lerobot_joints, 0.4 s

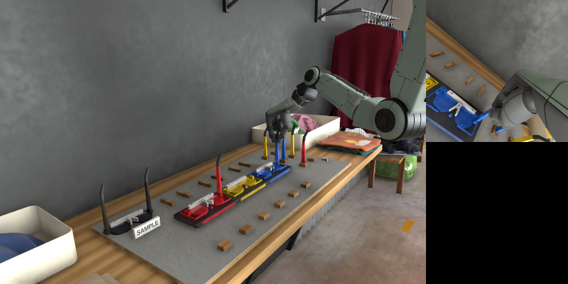R joints 11 9 101 21 -73 -34, 635 -15 133, 10 0 -99, 92 39 9, 0, tips 22 45 148, 22 67 151, 8 54 76, -14 52 67. Torso joints 774. Base. Camera -265 715 436, 86 -44 -26, -47 -88 -5
{"j1.pos": 10.7, "j2.pos": 8.9, "j3.pos": 100.7, "j4.pos": 21.3, "j5.pos": -72.8, "j6.pos": -34.1, "grip.pos": 0, "thumb_x.pos": 22.2, "thumb_y.pos": 44.7, "thumb_z.pos": 147.7, "index_x.pos": 21.7, "index_y.pos": 66.7, "index_z.pos": 150.5, "middle_x.pos": 7.9, "middle_y.pos": 54.3, "middle_z.pos": 75.8, "ring_x.pos": -14.2, "ring_y.pos": 51.5, "ring_z.pos": 67.0, "t1.pos": 773.6, "forward.pos": 0.0, "left.pos": 0.0, "turn_left.pos": 0.0}

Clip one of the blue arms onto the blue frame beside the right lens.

{"j1.pos": 10.7, "j2.pos": 8.9, "j3.pos": 100.2, "j4.pos": 21.4, "j5.pos": -72.3, "j6.pos": -34.3, "grip.pos": 0, "thumb_x.pos": 28.4, "thumb_y.pos": 84.8, "thumb_z.pos": 127.6, "index_x.pos": 31.2, "index_y.pos": 24.7, "index_z.pos": 126.6, "middle_x.pos": 7.9, "middle_y.pos": 53.4, "middle_z.pos": 76.5, "ring_x.pos": -14.3, "ring_y.pos": 51.6, "ring_z.pos": 67.0, "t1.pos": 773.6, "forward.pos": 0.0, "left.pos": 0.0, "turn_left.pos": 0.0}
